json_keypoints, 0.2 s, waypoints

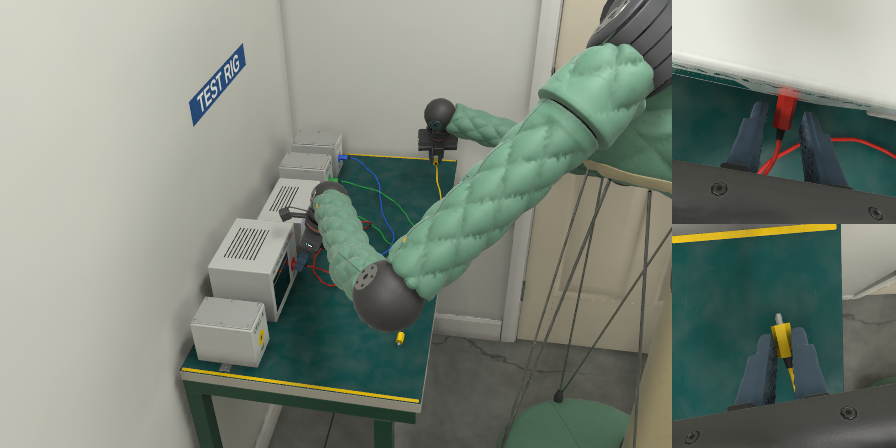R 617 -385 852, 17 -37 -91, -91 -41 0, 14. L 753 200 842, 39 10 -92, 25 -97 0, 28. Base. Camera 23 1317 1878, 40 -72 -57, -89 -45 -5
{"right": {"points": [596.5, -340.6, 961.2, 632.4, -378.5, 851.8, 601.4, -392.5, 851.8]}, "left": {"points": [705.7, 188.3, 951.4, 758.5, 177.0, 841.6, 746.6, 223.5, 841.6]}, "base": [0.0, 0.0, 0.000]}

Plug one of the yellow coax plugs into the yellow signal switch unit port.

{"right": {"points": [605.1, -304.0, 971.0, 640.8, -339.4, 861.6, 624.2, -350.6, 861.6]}, "left": {"points": [703.1, 186.6, 957.0, 755.8, 175.7, 847.1, 743.5, 222.1, 847.1]}}
